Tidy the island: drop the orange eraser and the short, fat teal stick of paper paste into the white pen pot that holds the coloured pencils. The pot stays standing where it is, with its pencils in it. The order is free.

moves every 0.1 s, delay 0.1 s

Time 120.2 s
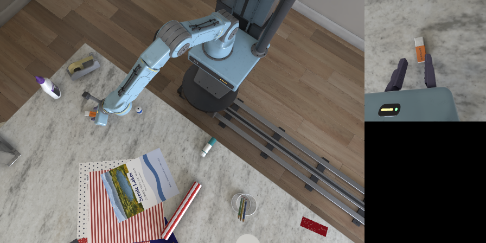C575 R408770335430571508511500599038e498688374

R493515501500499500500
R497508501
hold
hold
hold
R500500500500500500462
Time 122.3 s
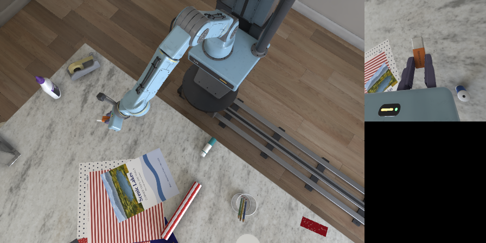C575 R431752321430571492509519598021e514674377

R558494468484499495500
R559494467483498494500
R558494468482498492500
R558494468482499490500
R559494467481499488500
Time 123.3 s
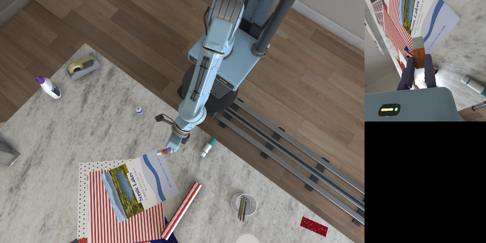C575 R495744286459571443525569568021e538664380

R560494469490498472500
R558495471493498471500e473510494
R557495472496498469500e471515489
R559494471500497467500e469523483
R561493471505497465500e468531476
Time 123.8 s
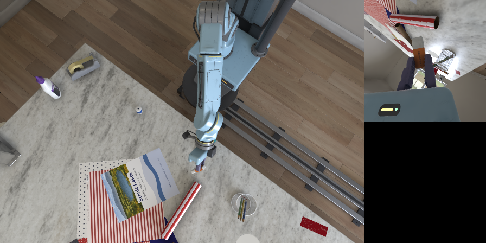C575 R528741269498571430557558558021e527668378

R560493473511497466500
R555494476513497469500
R542496481513498476500
R528497488510498484500
R514498495506499493500
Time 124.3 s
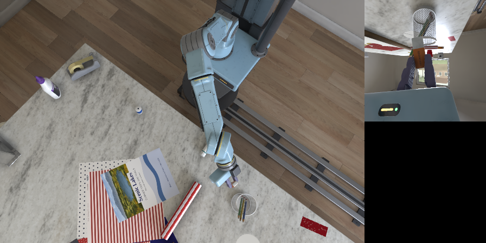C575 R557738256542571444575508566021e518685363

hold
R499500500500500500500
hold
R502501496
R508500486
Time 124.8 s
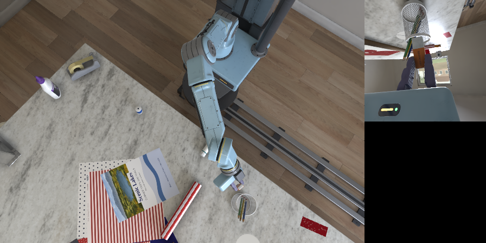C575 R560737254547571448574500567021e519688360

R512503475
R515507471
R513510476
R506512487
R500514496
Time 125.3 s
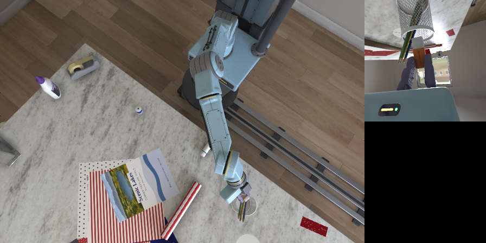C575 R567740243547571448574500567021e527698350

R498514501
R499515501
R499515501
R499514501
R499507501
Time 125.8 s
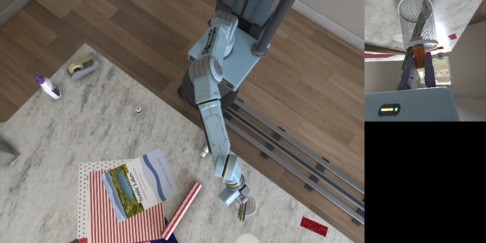C575 R566748242547571448574500567021e526701348

hold
hold
hold
R500500500500500500519
hold
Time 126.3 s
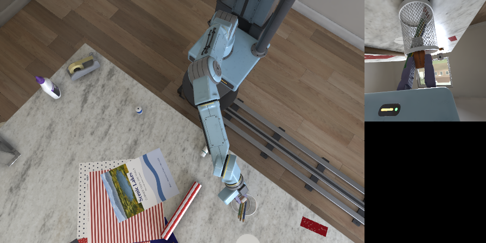C575 R566750243547571448574500567021e525701348

hold
hold
hold
hold
R498495502
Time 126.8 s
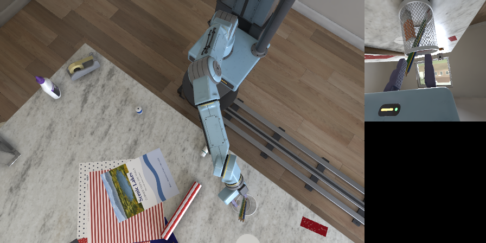C575 R566750243547571447574500567040e525701348

R493484507
R489476512496497505500
R487478517487491518500
R488485521481486529500
R488491525480484535500
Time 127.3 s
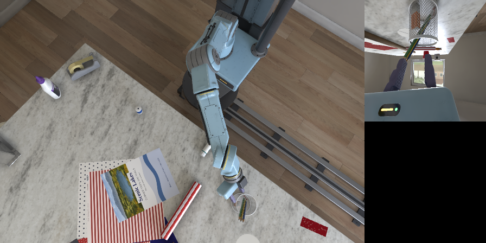C575 R561741249539572442566522572040e523692355

R487496528482483539500
R488499531487482541500
R489501533491483541500
R489504533495484540500
R489505535499484539500
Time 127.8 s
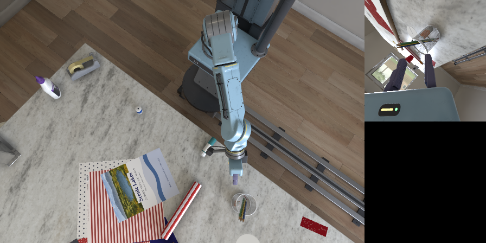C575 R555740265507572431505569572040e535671372

R488507539504483540500
R487509545508483541500
R487511550511483540500
R486514555514483538500
R486514555515486531500
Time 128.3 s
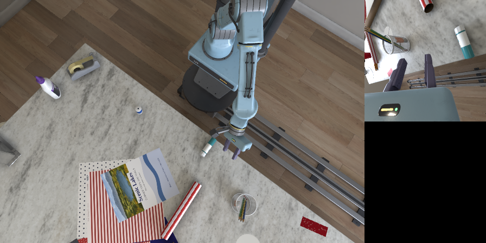C575 R548745289475573436438538568040e555660386

R488513552514489525500
R491511542511493517500
R494508530507496510500
R496505515504498505500
R499502505
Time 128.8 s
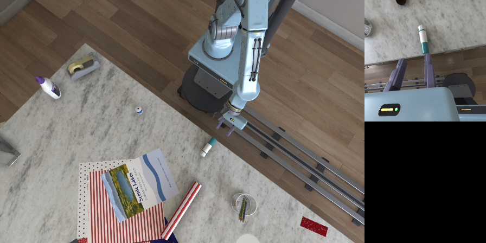C575 R543750311459573445420501560040e559655396

hold
hold
R497514495
R493528490
R490540485
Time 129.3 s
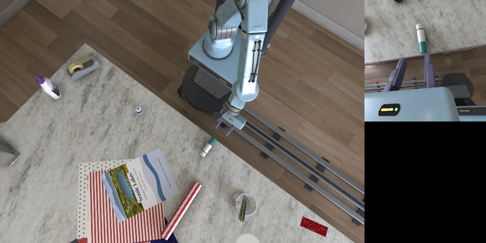C575 R542754310459573445420500560040e559656395

R488543484
R490539486
R493529489
R496519493
R496514495
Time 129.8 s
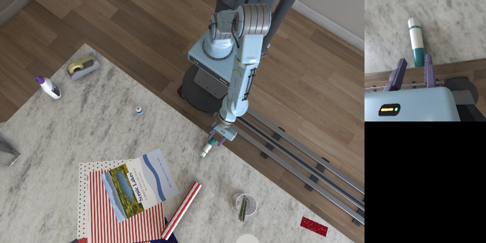C575 R537773303459573445420500560040e559666375

R498507498
hold
hold
R500500500500500500460
hold
hold
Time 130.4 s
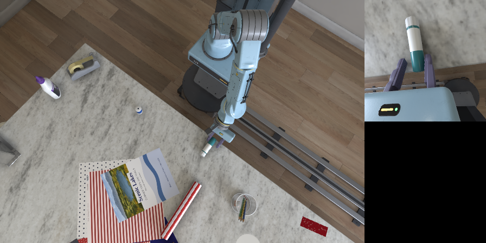C575 R536776302459573445420500560038e558669372

hold
hold
hold
R500492500
R500477500
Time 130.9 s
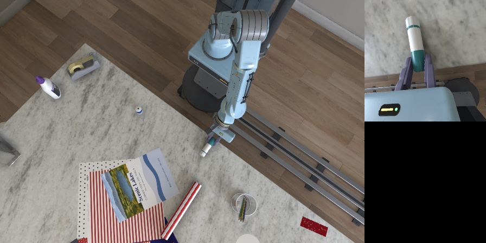C575 R536776302459573445420500560024e558669372

R502465498496505494500
R506461492489514484500
R510464485484521477500
R515469480482524473500
R519474477482525471500
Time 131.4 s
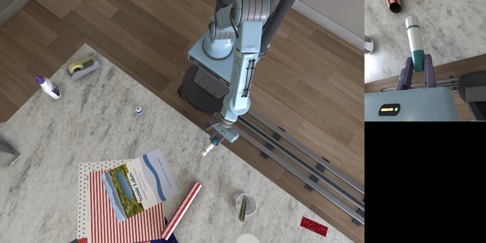C575 R539759299463573442435524572024e556662383

R520476474483525469500
R521478472484524468500
R522480471486524468500
R522482471488524468500
R523483471489524467500
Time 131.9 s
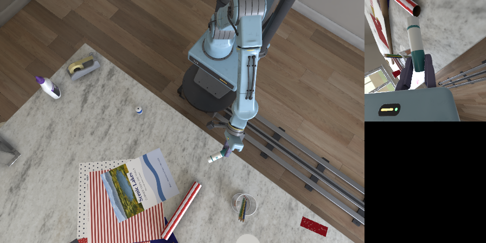C575 R550747285476572434499568574024e554661383

R523484471490524467500
R523484470491524466500
R523484470493523465500
R523484471495523465500
R523485471496523465500
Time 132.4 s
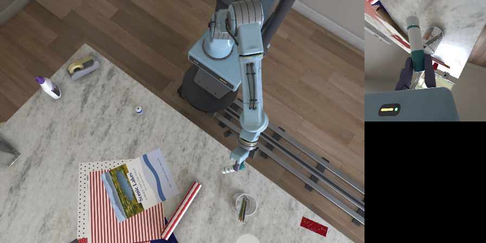C575 R562738269491570429570555546024e552665376

R523486472497521467500
R520487476499519470500
R515490481500515477500
R509494488500509485500
R504497495500503494500
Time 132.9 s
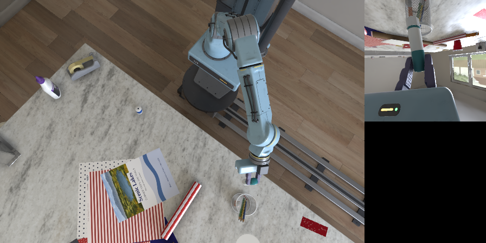C575 R573731255504569428599506511024e551672368

hold
R500500500500500500500
hold
R500500493
R501500479
R502501466
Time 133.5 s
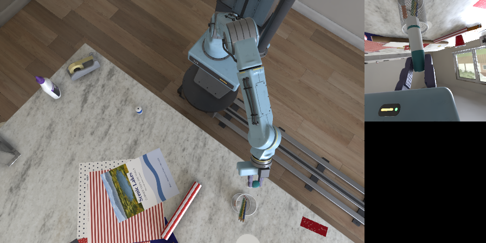C575 R574730253506569427600500508024e551674366

R503502459
R503504462
R502510471
R502515482
R502517492
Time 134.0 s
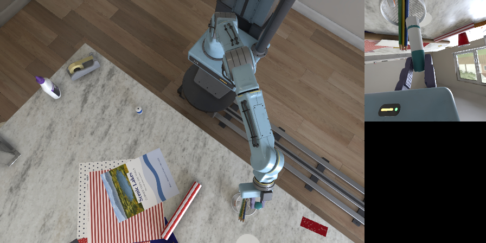C575 R575732234506569428600500508024e553691350

R503517497
R504517498
R503518498
R501519499
R500518500
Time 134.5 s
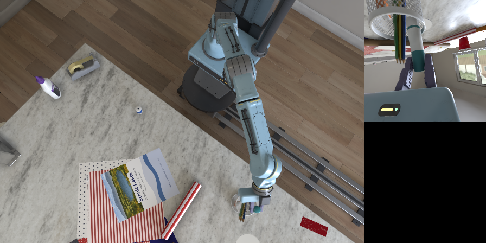C575 R577742231506569427600500508024e555696347

R500519500
R500515500
R500507500
hold
hold
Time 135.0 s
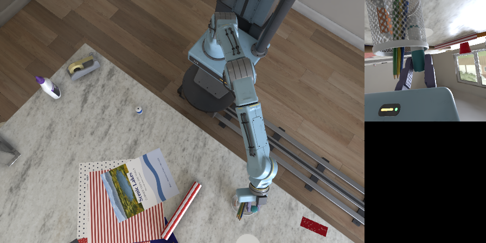C575 R577750231506569427600500508024e555697346

R500500500500500500512
hold
hold
hold
R500493504
